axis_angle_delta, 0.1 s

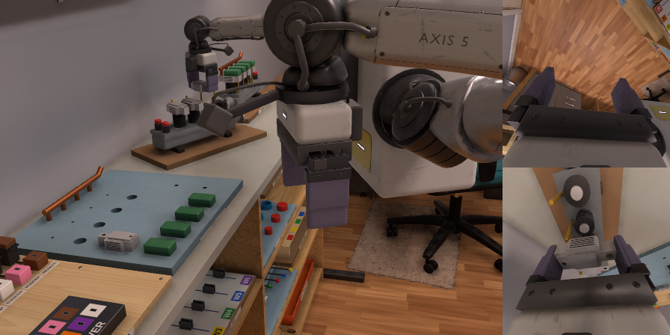R 319 -738 1094, 0 -1 -100, -55 83 0, 82. L 283 440 1239, 0 0 -100, 0 -100 0, 94. Base. Camera 417 943 1476, -13 -92 -37, -99 16 -5

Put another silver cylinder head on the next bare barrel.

right position: -0.4 -0.3 -0.3; gripper: 7.2
left position: 0.0 0.0 0.0
